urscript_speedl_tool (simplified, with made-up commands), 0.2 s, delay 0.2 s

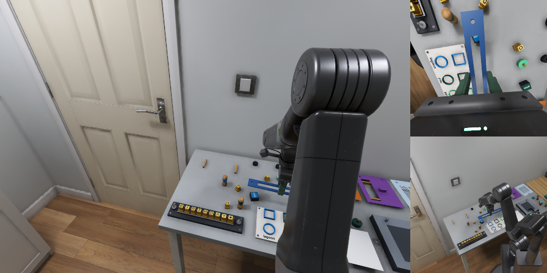R 291 601 527, 1 100 0, 32 0 95, 37. Base. Camera 1507, 0 57 82, 100 0 0

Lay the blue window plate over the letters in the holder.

speedl(in_tool([0.244, -0.128, 0.004, 0.00, -0.02, -0.04]), a=5)
rq_move(255)
set_base([0.000, 0.000, 0.00])
